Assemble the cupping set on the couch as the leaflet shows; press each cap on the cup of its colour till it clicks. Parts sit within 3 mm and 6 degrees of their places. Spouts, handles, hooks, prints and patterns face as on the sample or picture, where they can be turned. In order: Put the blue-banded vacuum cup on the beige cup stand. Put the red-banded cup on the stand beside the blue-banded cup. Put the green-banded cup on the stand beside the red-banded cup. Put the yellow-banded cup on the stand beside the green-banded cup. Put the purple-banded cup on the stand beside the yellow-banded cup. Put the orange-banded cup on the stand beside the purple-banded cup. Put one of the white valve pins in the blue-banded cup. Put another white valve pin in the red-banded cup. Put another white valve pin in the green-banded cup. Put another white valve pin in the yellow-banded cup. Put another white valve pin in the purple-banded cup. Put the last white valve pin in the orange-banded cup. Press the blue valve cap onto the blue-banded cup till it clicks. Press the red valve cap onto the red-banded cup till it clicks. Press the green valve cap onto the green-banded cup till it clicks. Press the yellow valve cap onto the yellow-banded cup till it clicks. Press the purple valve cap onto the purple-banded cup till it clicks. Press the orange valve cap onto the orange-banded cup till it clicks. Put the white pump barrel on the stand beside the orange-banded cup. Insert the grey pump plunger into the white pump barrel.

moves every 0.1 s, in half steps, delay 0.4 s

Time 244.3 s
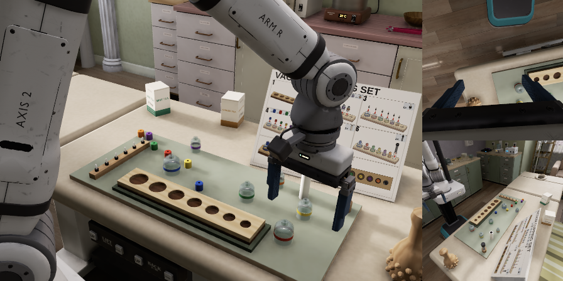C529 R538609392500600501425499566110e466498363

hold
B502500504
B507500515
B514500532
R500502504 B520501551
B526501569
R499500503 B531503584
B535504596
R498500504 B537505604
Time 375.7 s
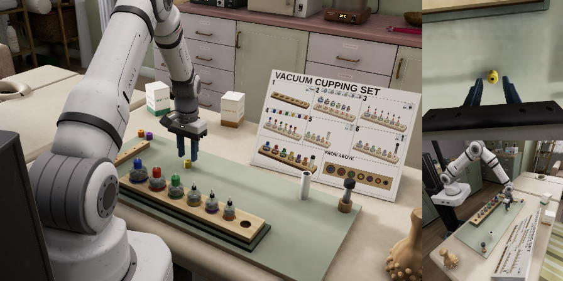C529 R482664522499600500417500555037e468535462

R500508500
hold
hold
R500498500500500500463
hold
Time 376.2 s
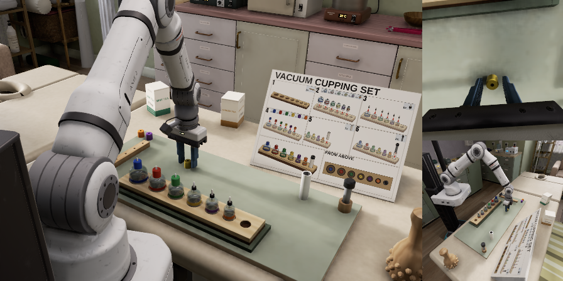C529 R482669522499600500417500555037e468538465

hold
hold
hold
hold
hold
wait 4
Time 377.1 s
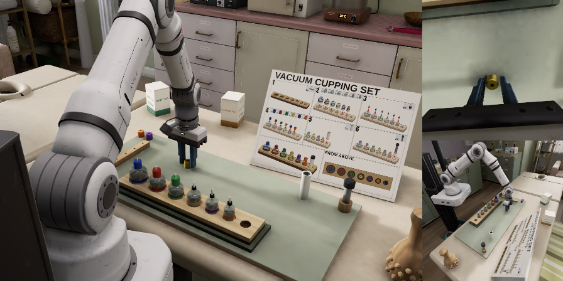C529 R482669522499600500417500555024e468538465

hold
R502494499
R501486497
R502466487
R504448472
R507436446
R510438425
R513446412
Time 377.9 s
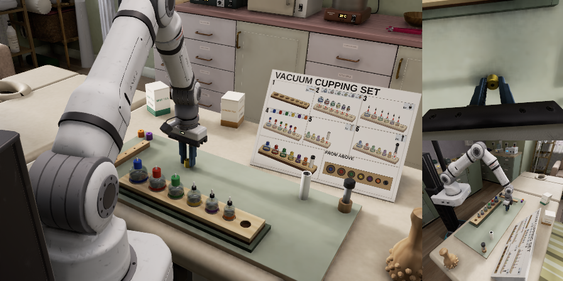C529 R482668522499600500417500555021e468537464

R515452406
R513458403
R513462403
R514466402
R514468402
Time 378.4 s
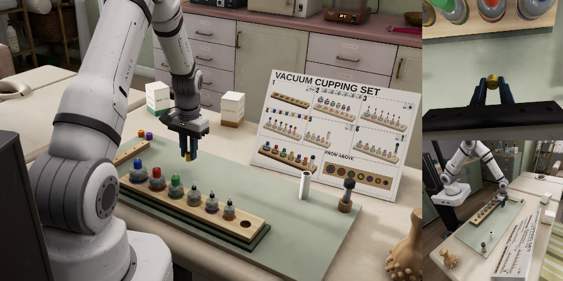C529 R484655511500600500417499555021e468523452

R513474403
R511482408
R509500431
R506512456
R503512482
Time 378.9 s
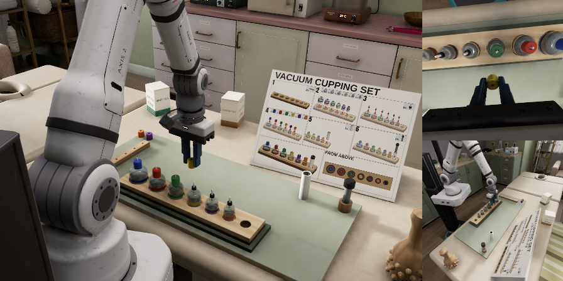C529 R487644484500600501417499555021e468509434

hold
hold
R500500500
hold
R500504500
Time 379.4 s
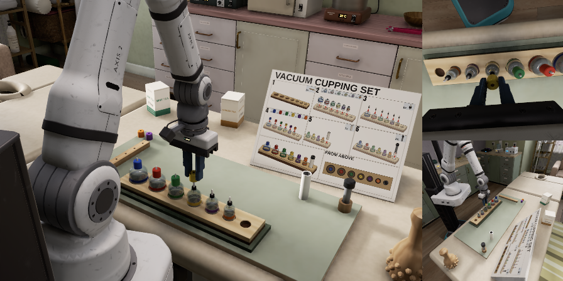C529 R489644468500600500417500556021e469505426

R500510500
R500516500
R500522500
R500526500
R500526500
R500524500
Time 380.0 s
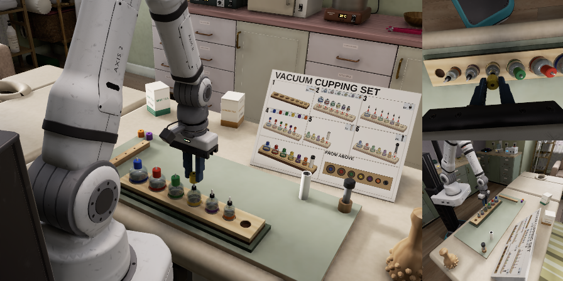C529 R489645468500600500417500556021e470505427

R500518500
R500518500
R500520500
R500522500
R500530500
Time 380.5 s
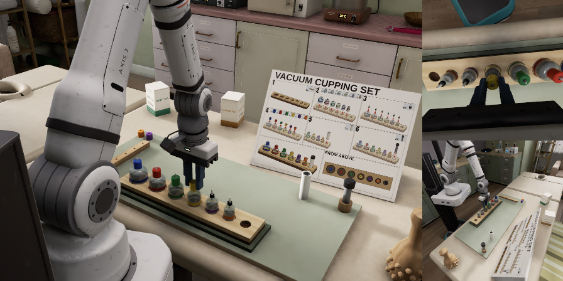C529 R489651468500600500417500556021e472508432

R500534500
hold
hold
hold
R499514498
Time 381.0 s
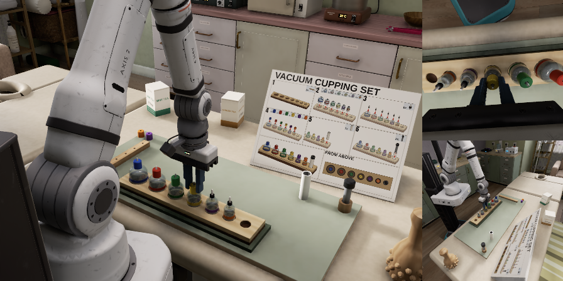C529 R489653468500600500417500556021e473510434

R499502498498500501515
R500500500
hold
R500498500
hold
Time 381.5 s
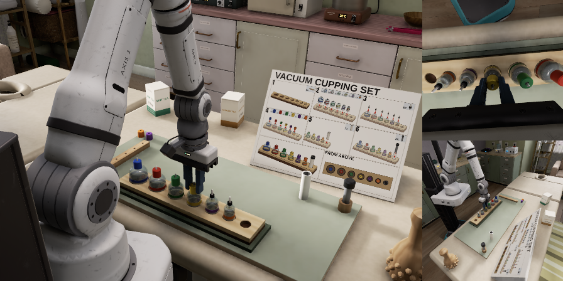C529 R489654468500600500417500555021e473510434

hold
R500488500
R500476500
R500464500
R498462501
R492462521500506500500
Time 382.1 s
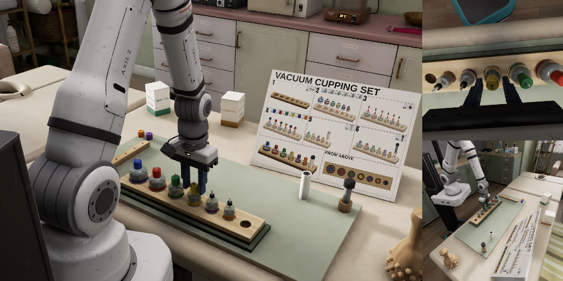C529 R489654468500600500417500555037e473510434

R481468545500512500500
R467480575500518500500
R455496598500522500500
R451508611500524500500
R450514613500526500500
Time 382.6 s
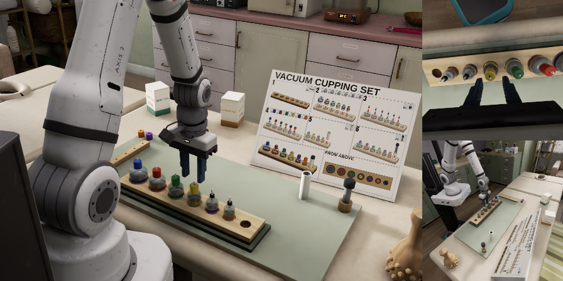C529 R488645471500600500418500558037e470506428

R451516611500528500500
R451518611503530501500
R451518611503530501500
R451518611501530502500
R451518611500530500500
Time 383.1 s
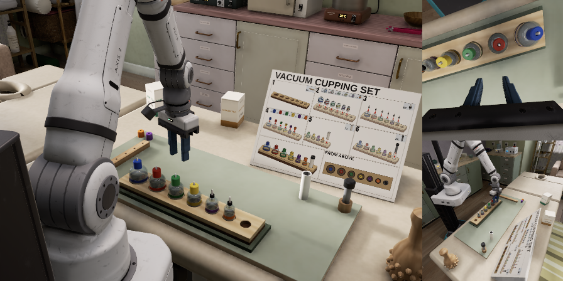C529 R478644493500600500430500571037e464511440

R453520609500530500500
R453520609503530501500
R453520609503530501500
R451522611503528501500
R451524611500528500500
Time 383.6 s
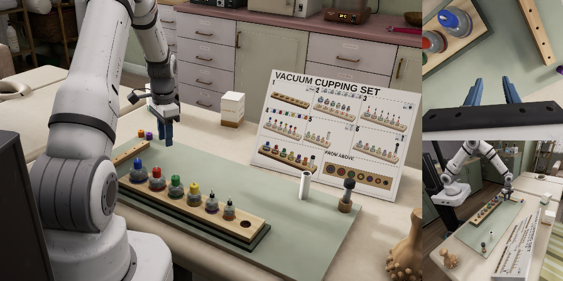C529 R465649524500600499453501588037e458525456

R453530607500526500500
R458534599503524501500
R468538577503518501500
R480536550503512501500
R491524524502506499500
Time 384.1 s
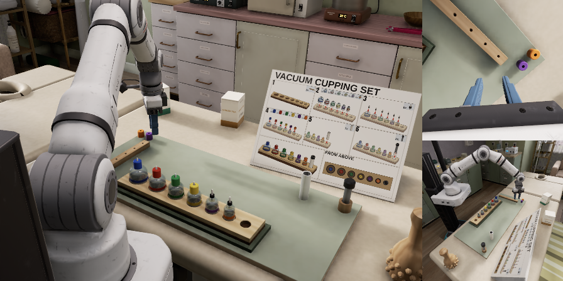C529 R452655552499600499477501597037e451545471

hold
hold
hold
R500500500
R500504500
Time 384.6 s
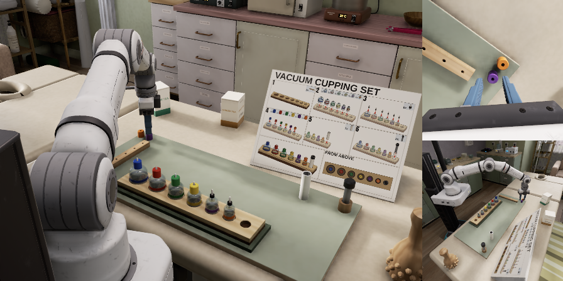C529 R446663566499600500488500599037e448568480

R500512500
R500520500
R500526500
R500524500
R500518500
R500510500
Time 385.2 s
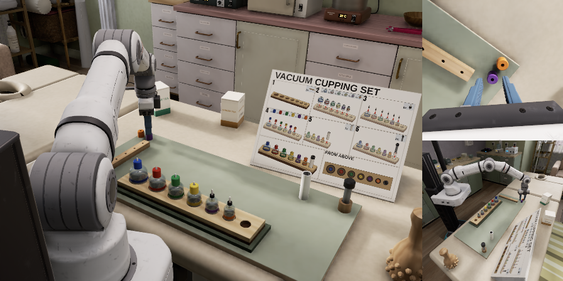C529 R446664566500600500488500599037e447569480

R501504497
hold
hold
R500500500500500500463
hold
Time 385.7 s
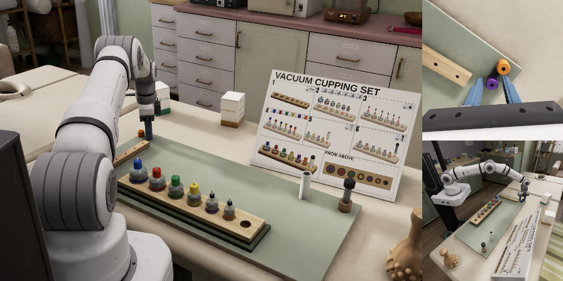C529 R446669566500600500488500599037e447572481

hold
hold
hold
hold
hold
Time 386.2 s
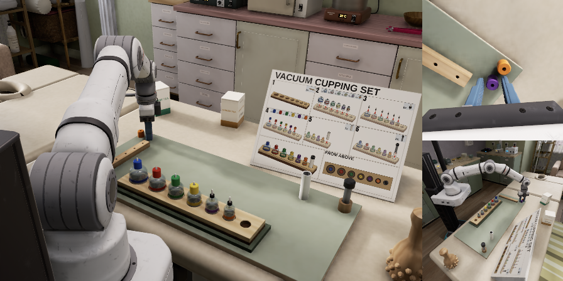C529 R446669566500600500488500599033e447572481

hold
R500494500
R501484497
R509464480500494500500
R521446459500488500500
R535440431500482500500
R546450410498480501500
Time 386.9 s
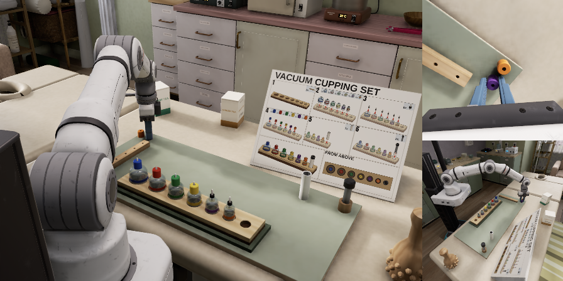C529 R446669566500600500488500599021e447572481

R554462398498478501500
R557468394498476501500
R556474392500474500500
R553476392499474498500
R555480391497474499500
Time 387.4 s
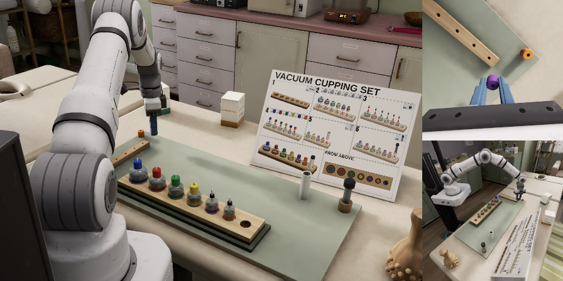C529 R452658554499600501478499597021e451551474

R556480392497474499500
R556480392498474501500
R556478392500472500500
R556480392499472498500
R556480392499474498500
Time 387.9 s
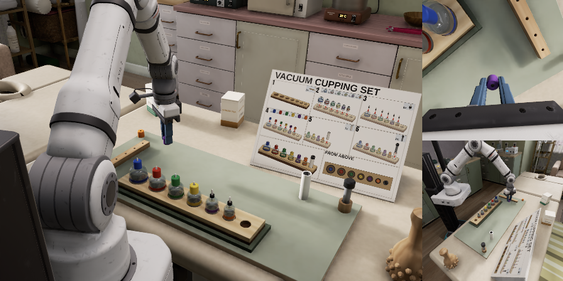C529 R466651527499600501457499590021e458528459

R554480394497474499500
R556480392498474501500
R557482394500476500500
R556484392499476498500
R554490394499478498500
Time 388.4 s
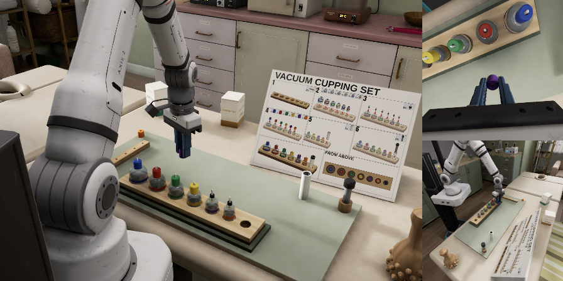C529 R480646500500600501437499578021e465514444

R551498400497480499500
R541510423497484499500
R528518447499488498500
R515516474
R505506492500498500500
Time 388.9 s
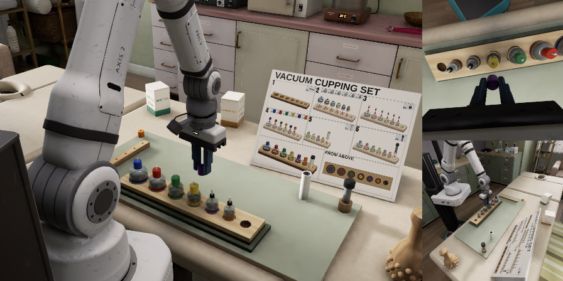C529 R496642470499600501421499561021e471505427

R500500500
hold
hold
R500506500
R500514500
R500522500
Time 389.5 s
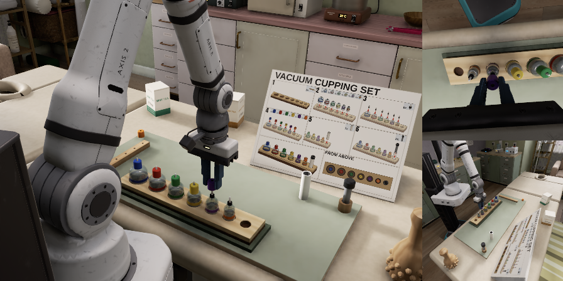C529 R501645461500600500417500555021e475505423

R500524500
R500526500
R500524500
R500522500
R500518500
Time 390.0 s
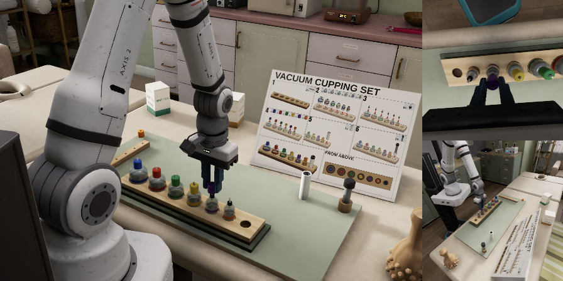C529 R501648461500600500417500555021e477506425

R500518500
R500520500
R500526500
R500532500
R500532500
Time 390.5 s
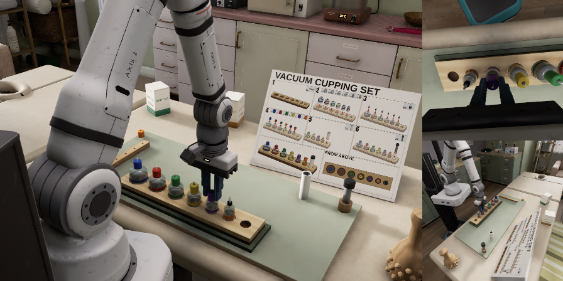C529 R501653461500600500417500555021e480509429

hold
hold
hold
R500514500
R500502500498500501515
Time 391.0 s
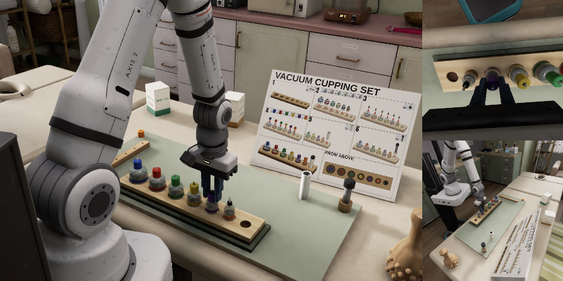C529 R501654461500600501417500555022e480510430

R500500500
hold
hold
hold
hold
hold
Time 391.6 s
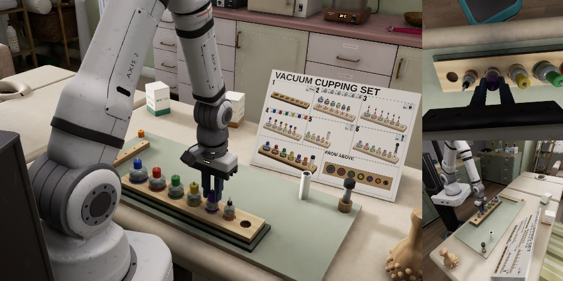C529 R501654461500600500417500555023e480510430

hold
R500488500
R500474500
R499464498
R498460501
R490462518
R478466540
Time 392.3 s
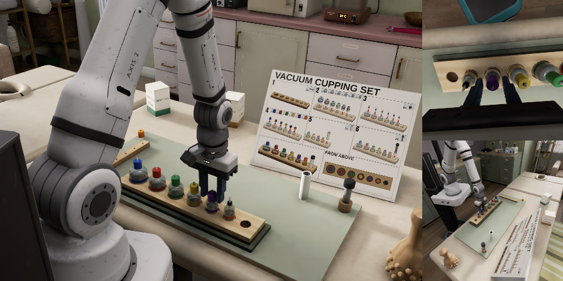C529 R501654461500600500417500555036e480510430

R461480569
R450494590
R445506600
R443510601
R442514600
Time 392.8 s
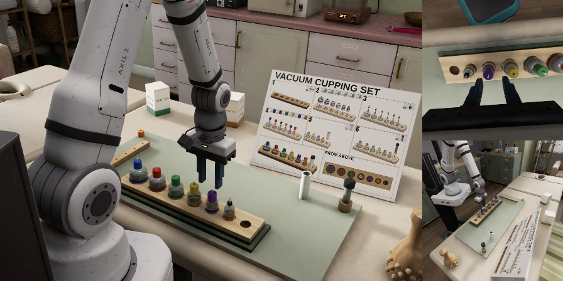C529 R499644464500600500417500555036e474505425

R442516600
R443518601
R443518601
R445518600
R445516600
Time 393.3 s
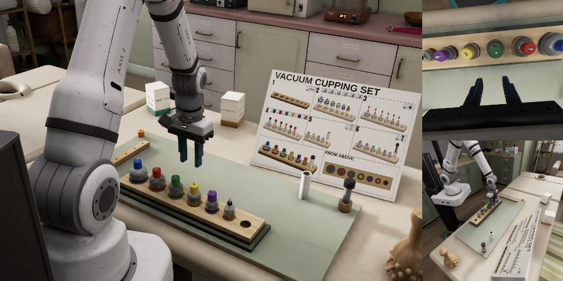C529 R485645488500600500417500555036e467511437

R443516601
R442516600
R442518600
R444518599
R445518600
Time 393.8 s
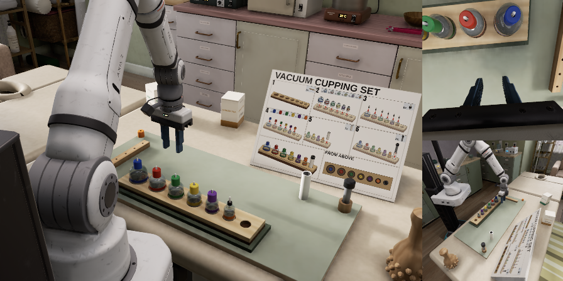C529 R472649511500600500417500555036e460522453

R445518600
R443518601
R444520599
R444522599
R449524593
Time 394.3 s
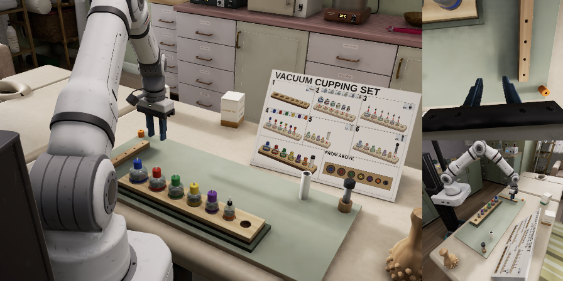C529 R456654539499600499416500555036e453537467

R459526575
R472526550
R487516525
R496504509
hold
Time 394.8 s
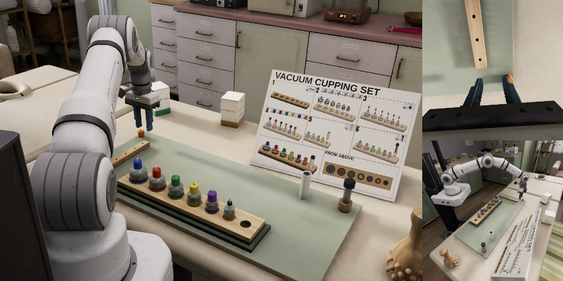C529 R442659564499600499416500555036e445564479

hold
R500500500
R500504500
R500512500
R500520500
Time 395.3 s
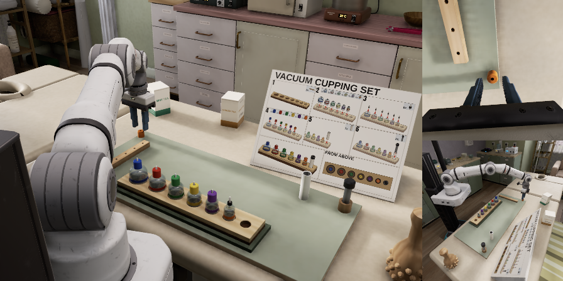C529 R438663571499600500416499555036e444577482

R500524500
R499524498
R499518498
R500510500
hold
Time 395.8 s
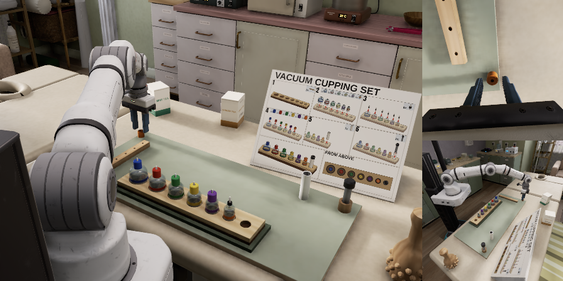C529 R439666571499600500416499555036e444578482

hold
hold
R499500498500500500464
hold
hold
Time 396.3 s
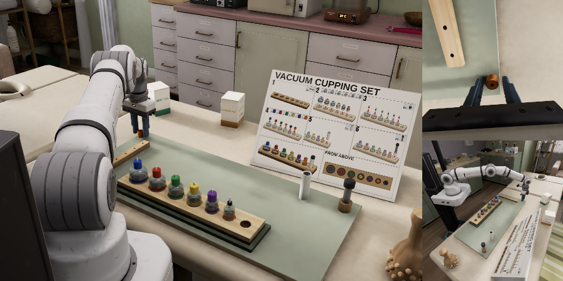C529 R438669571499600500416499555036e444581483

hold
hold
hold
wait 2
R502494499
R503484498
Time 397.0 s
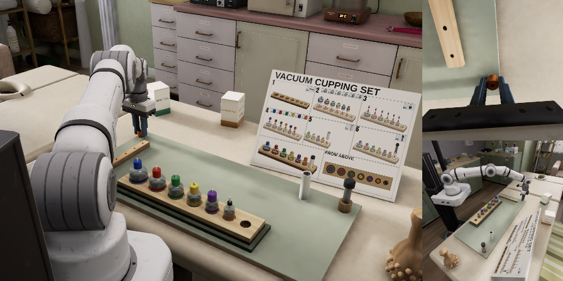C529 R438669571499600500416499555021e443581483

R511464484
R523448465
R539444438
R552452416
R559464405
R560472399
R560480399
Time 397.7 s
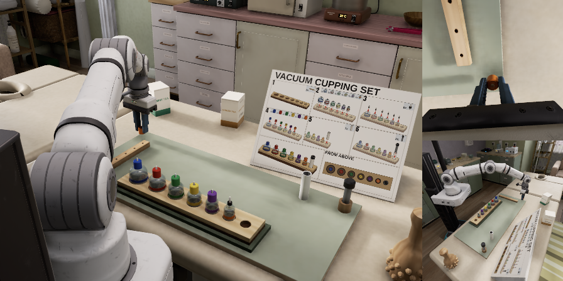C529 R440665569499600500416499555021e445571481

R561482401
R563482400
R563482400
R561484401
R561484401
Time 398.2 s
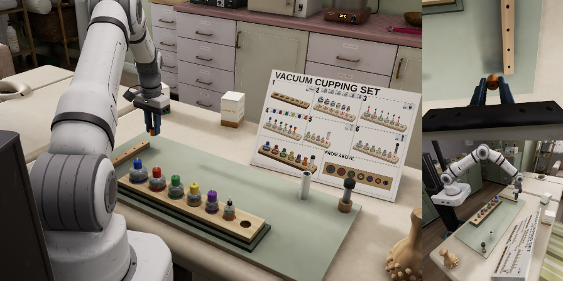C529 R455654545499600501416499555021e452541469

R561484401
R561482401
R561484401
R562484403
R562484403
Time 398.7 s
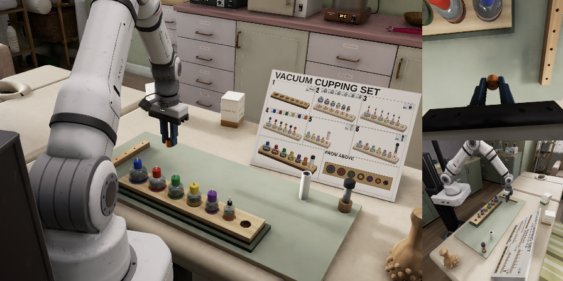C529 R469650523499600501417499555021e460524456

R562482403
R561484401
R561484401
R561486401
R561488401
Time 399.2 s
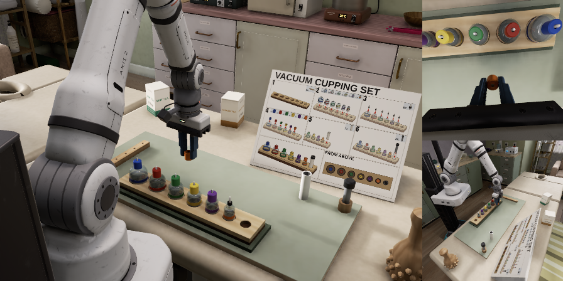C529 R486646495499600501417499555021e468513441

R562494403
R559502409
R546514429
R530520453
R514516477
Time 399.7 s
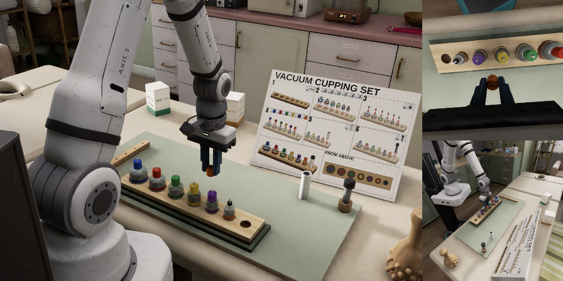C529 R500642473499600501417499555021e475506426

hold
hold
hold
hold
R500506500
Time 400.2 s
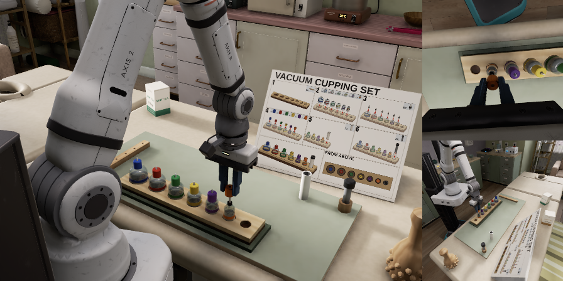C529 R511645454499600500417499555021e481505420

R500514500
R500522500
R500524500
R500526500
R500524500
